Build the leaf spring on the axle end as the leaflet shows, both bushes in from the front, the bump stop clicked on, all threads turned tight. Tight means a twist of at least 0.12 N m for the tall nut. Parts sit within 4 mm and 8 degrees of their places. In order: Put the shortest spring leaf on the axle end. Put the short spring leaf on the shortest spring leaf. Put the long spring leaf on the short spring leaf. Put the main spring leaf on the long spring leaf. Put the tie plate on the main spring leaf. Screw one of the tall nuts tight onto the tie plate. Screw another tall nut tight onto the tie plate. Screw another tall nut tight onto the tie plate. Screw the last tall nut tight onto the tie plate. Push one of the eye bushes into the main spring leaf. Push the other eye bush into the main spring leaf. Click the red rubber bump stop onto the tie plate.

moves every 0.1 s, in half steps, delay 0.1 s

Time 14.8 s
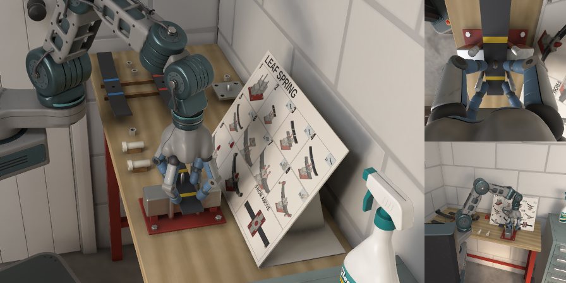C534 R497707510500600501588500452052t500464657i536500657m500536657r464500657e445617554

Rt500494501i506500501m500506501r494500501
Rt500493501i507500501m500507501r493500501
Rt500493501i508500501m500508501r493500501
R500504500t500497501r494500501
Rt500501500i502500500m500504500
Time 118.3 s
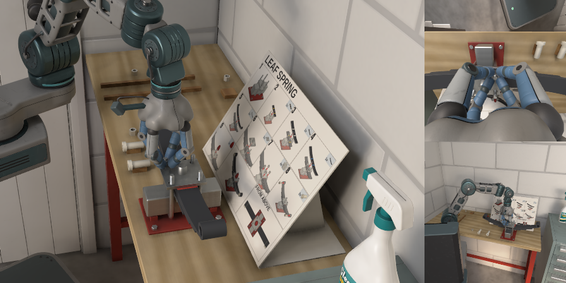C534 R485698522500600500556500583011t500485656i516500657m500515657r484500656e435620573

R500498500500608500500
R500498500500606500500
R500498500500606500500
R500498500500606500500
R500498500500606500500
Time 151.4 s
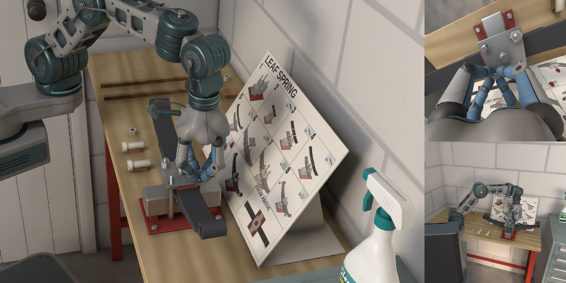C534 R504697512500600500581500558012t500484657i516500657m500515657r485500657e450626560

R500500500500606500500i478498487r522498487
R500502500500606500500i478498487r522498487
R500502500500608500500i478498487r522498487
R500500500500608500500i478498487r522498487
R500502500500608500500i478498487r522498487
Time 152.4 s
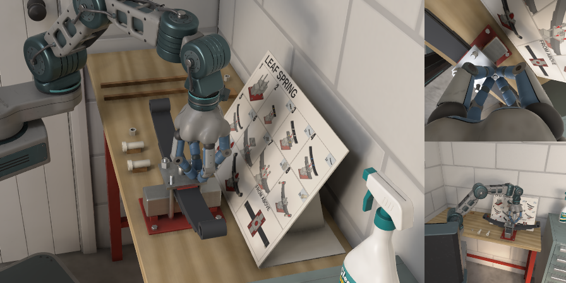C534 R504697512500600500523500403012t500484657i516500657m500515657r485500657e450628560

R500502500500608500500i478498487r522498487
R500502500499608498500i478498487r522498487
R500502500499606498500i478498487r522498487
R500502500500606500500i478498487r522498487
R500502500500608500500i478498487r522498487
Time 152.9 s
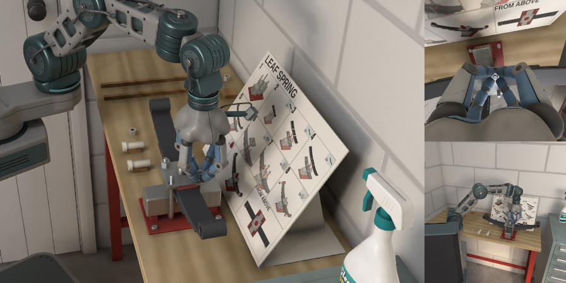C534 R504697513500600499432500427012t500484657i516500657m500515657r485500657e450628561

R500502500500608500500i478498487r522498487
R500502500500608500500i478498487r522498487
R500502500500584500500i478498487r522498488
R500500500500542500500i478498487r522498487
Ri478498487r522498487
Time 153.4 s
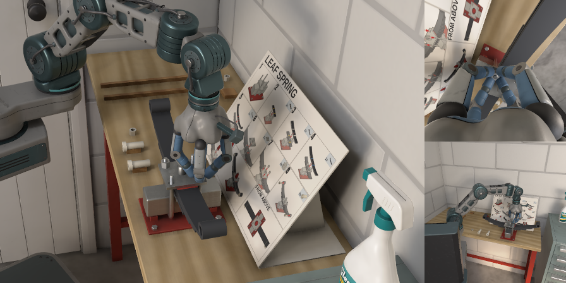C534 R504697513500600500401500510012t500484657i516500657m500515657r485500657e450629560

Ri478498487r522498487
Ri478498487r522498487
Rt500510495i483498491m500483490r517498491
R500496500t500503498i494499497m500494497r506499497
R500492500500494500500t500499500i501500500m500501500r499500500
R499488498500458500500t500497500i503500500m500503500r497500500e498504504
R499488498499416498500
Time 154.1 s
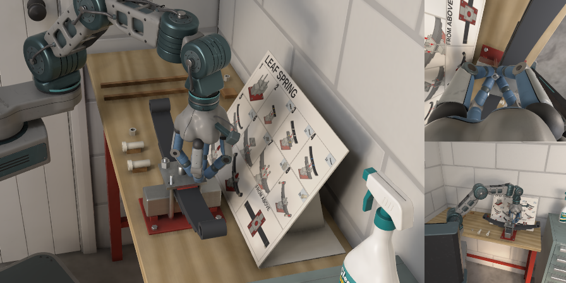C534 R504697513500600500401500514014t500483657i517500657m500516658r484500658e450629560

R500494500500396500500
R502498499500394500500m500502500r498500500
R501500502500392500500t500499500i501500500r498500500
R499500503500392500500
R500500500500394500500m500501500
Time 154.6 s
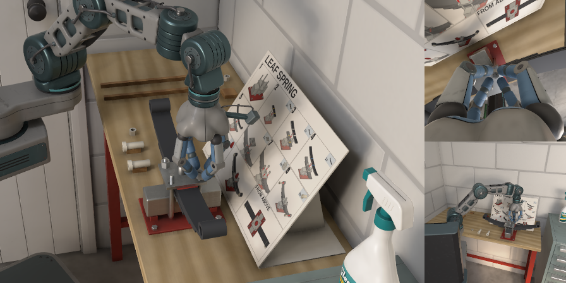C534 R504695512500600500426500433020t500481657i520500657m500519658r481500658e450628560

R501500497500394500500
R500500500500392500500e500504500
R499500503500392500500
R500500500500392500500
R499500498500394500500
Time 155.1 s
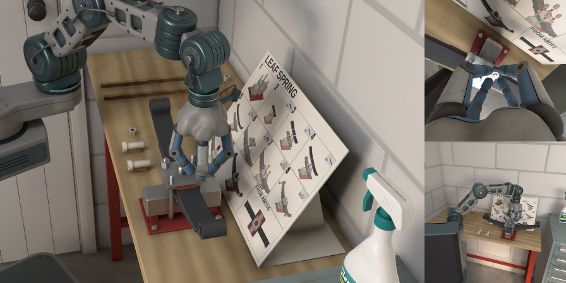C534 R504695513501600500515500401021t500480657i520500657m500520658r480500658e450627560

R499500498501394502500
R500500500500392500500
R502500499500392500500
R500500500500394500500
R498498501500394500500e500500500
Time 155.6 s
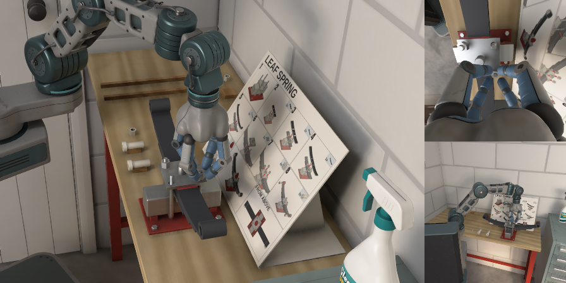C534 R504695512500600500591500458021t500480657i520500657m500520658r480500658e450626560

R500498500500392500500
R500500500500392500500
R500502500500394500500
R500500500500394500500
R500498500500392500500
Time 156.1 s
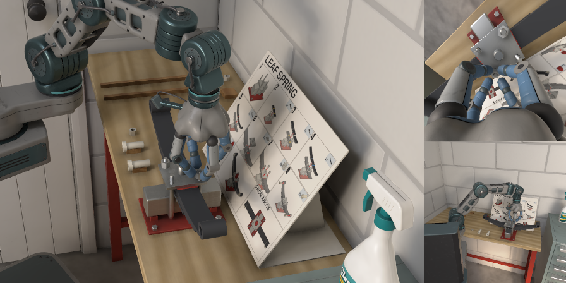C534 R504695512500600501586500551021t500480657i520500657m500520658r480500658e450626559

R501500502500392500500
R500500500500394500500e501502502
R500500500499394498500
R498500501499392498500
R498504501500392500500
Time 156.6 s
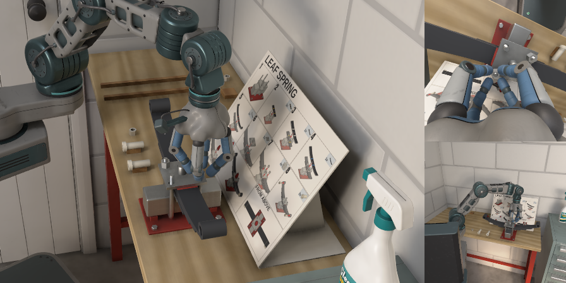C534 R504695512500600500505500600021t500480657i520500657m500520658r480500658e450625559

R500506500500400500500
R500508500500436500500
R500506500t500504500i496500500m500495500r505500500
R500504500
Ri496500500m500495500r505500500
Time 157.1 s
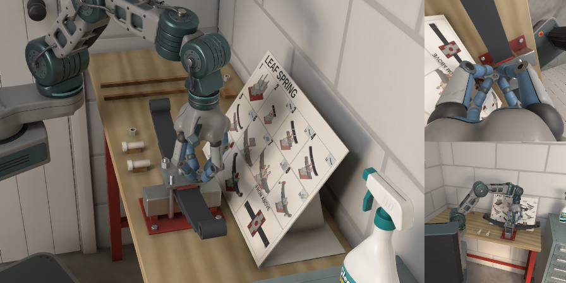C534 R504697512500600500441500581021t500480657i520500657m500520658r480500658e450624559

Rt500499500i495500500m500500499r501500499
Rt500503499i495500498m500493497r505500498
Rt500509496i488500493m500485492r514500493
Rt500513493i482500489m500478488r520500489
Rt500510495i486500492m500483491r516500491
R500500500500506500500
R500500500500542500500r515500492
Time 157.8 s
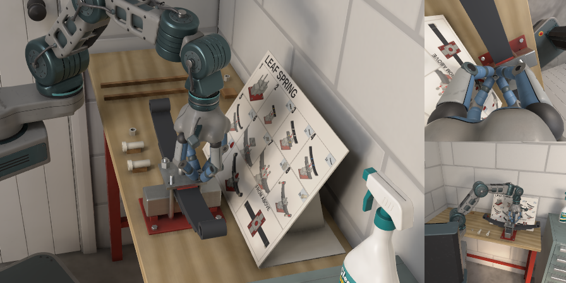C534 R504697512500600500442500581014t500484657i515500657m500517657r485500657e450624559

R500500500500582500500i486500492m500483491
R500500500498604501500t500510495i484500491m500482490r517500491
R500500500498608501500t500512494i482500490m500479489r519500489
R500500500500608500500t500513493i480500488m500477487r521500488e501510502
R500500500500606500500
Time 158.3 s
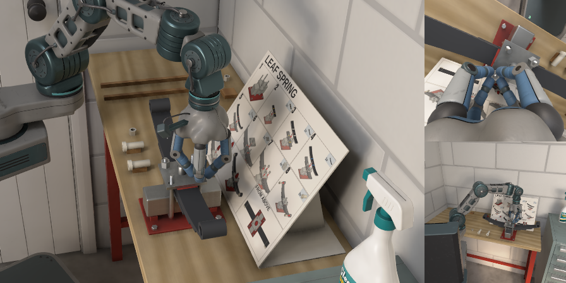C534 R504697512500600500507500600014t500484657i515500657m500517657r485500657e450625559

R500500500500606500500
R500500500500608500500
R500500500500608500500
R500500500500608500500
R500500500500608500500
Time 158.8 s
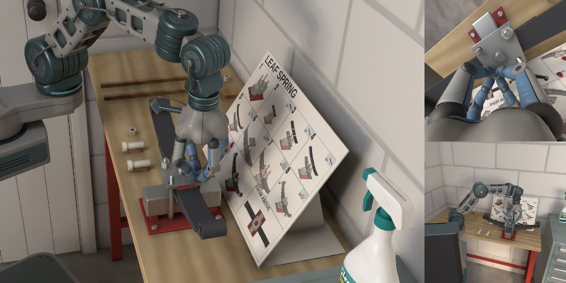C534 R504697512500600500591500541014t500484657i515500657m500516657r485500657e450626560

R500500500500608500500
R500500500500606500500e503510501
R500500500500606500500
R500500500500608500500
R500500500500608500500
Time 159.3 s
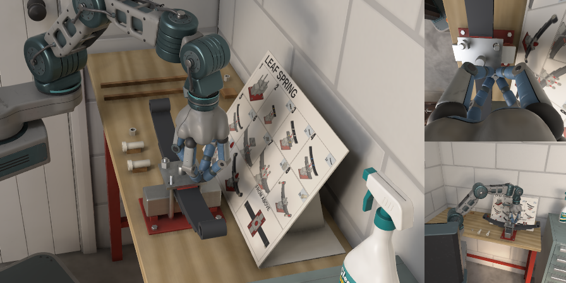C534 R504697512500600500590500456014t500484657i515500657m500516657r485500657e450627560

R500500500500606500500
R500500500500606500500
R500500500500608500500
R500500500500608500500
R500500500500608500500
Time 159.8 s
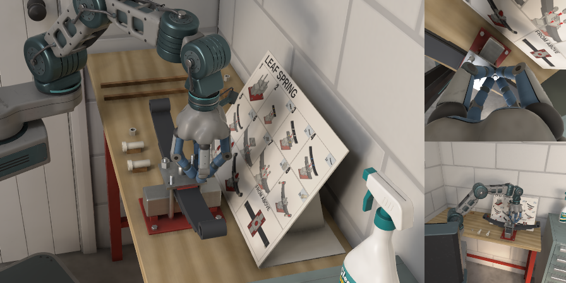C534 R504697512500600500503500400013t500484657i515500657m500516657r485500657e450628560

R500500500499606498500
R500500500499606498500
R500500500500608500500
R499500498500608500500
R500500500500608500500e501510502
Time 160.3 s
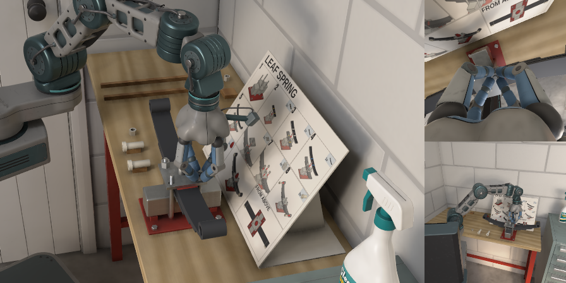C534 R504697512500600500419500442013t500484656i515500657m500516657r485500657e450628560

R500500500500608500500
R500500500500600500500
R500500500499564498500
hold
R500500500500504500500
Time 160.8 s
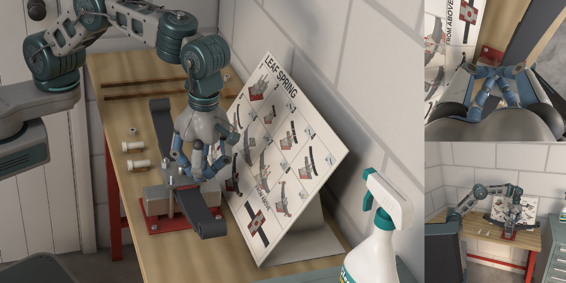C534 R504697512500600500401500515013t500484656i515500657m500516657r485500657e450629560

hold
hold
R500496500t500507497i489500495m500488495r511500495
R500492500500492500500t500499500i499500500m500499500r499500500
R500490500500456500500t500498500i502500500m500502500r498500500
R500488500500416500500t500498499i502500499m500502499r498500499
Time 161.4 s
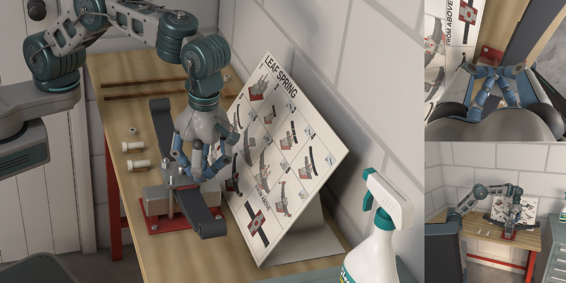C534 R504697512500600500401500514015t500483657i516500657m500517658r484500658e450629560

R500492500500396500500t500499500r499500499
R500500500500392500500i502500500m500502500r498500500
R500502500500392500500r497500500
R498500501500394500500t500499500i502500501e500500500
R500500500500394500500t500499500
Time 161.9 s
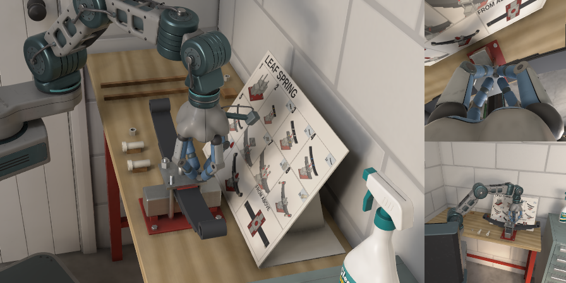C534 R504696512500600500426500432020t500481657i518500657m500520657r481500657e450627560

R500500500500392500500
R499500498500392500500t500499501
R500500500502392499500i501500500r500500501e496502498
R500500500500394500500
R500500500500394500500
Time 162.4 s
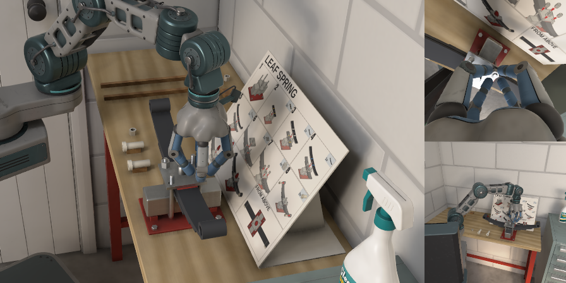C534 R504696512500600500515500401021t500479658i520500657m500520658r480500657e450627560

R500500500500392500500
R500500500500392500500
R500500500500392500500
R500500500500394500500
R500500500500394500500
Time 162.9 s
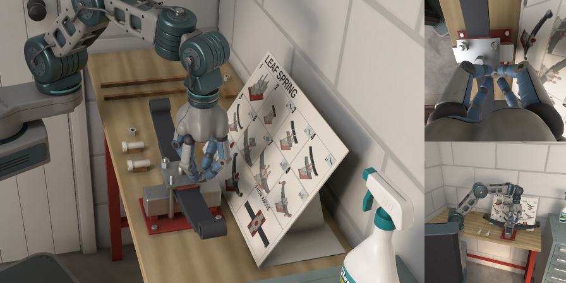C534 R504696512501600500591500458022t500479658i520500657m500520658r480500658e450626560

R500498500500392500500
R500498500498392501500
R500500500498394501500e505502502
R499500503500394500500
R499500503500392500500
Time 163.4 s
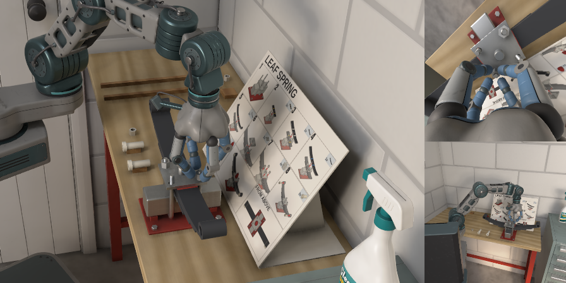C534 R504696512500600500590500543022t500479658i520500657m500520658r480500658e450626559

R499500498500392500500
R502500499500392500500
R500500500500392500500
R500500500500392500500e501502502
R500502500500394500500
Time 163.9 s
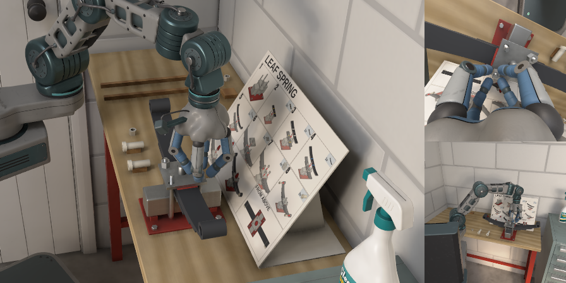C534 R504696512500600500504500600022t500479658i520500657m500520658r480500658e450624559

R500506500500400500500
R500508500500436500500
R500508500t500506500i496500500m500495500r506500500
hold
R498502501499500498500t500506500i496500501m500495500r506500500
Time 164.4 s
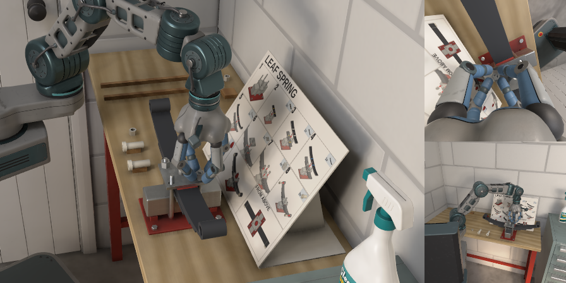C534 R504697512499600500441500581020t500480658i520500657m500519658r480500658e450625559

Rt500501499i495500500m500500499r501500499
Rt500507496i492500496m500490495r510500495
R500502500t500512493i485500491m500482490r518500490
R500500500501508502500t500517491i479500486m500476486r525500485
R500500500500544500500t500516492m500477487r524500486
